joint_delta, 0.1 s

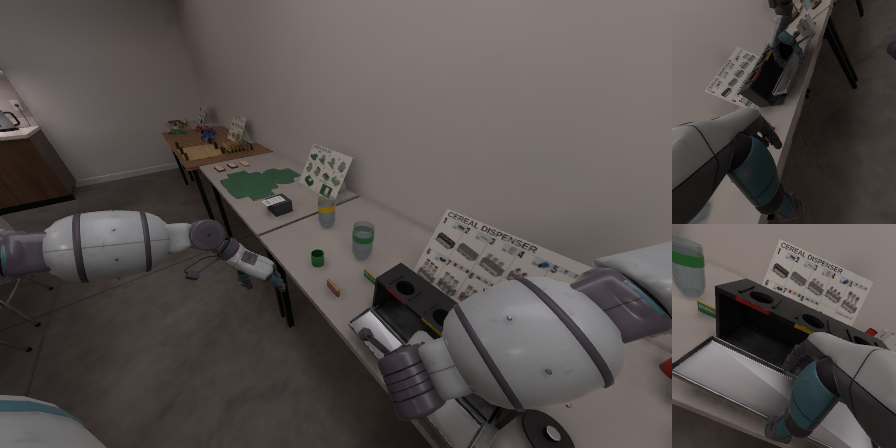R joints 122 18 -134 131 -140 84 -18, 521 -20 68, 10 15 -98, 86 -52 1, 84, tips 22 5 153, 30 109 154, 6 110 154. L joints 61 88 -59 112 108 -40 -67, 558 438 109, 21 7 -97, -31 95 1, 59, tips 21 -3 153, 21 -112 154, 9 -54 93. Torso joints 481. Base. Camera 197 35 684, 76 33 -56, 39 -92 0

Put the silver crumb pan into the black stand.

R491530509481500484455485t502528499i500482499m500490499 L501500501502498499503499t500500500i500500500m500500500 T499 B500500500
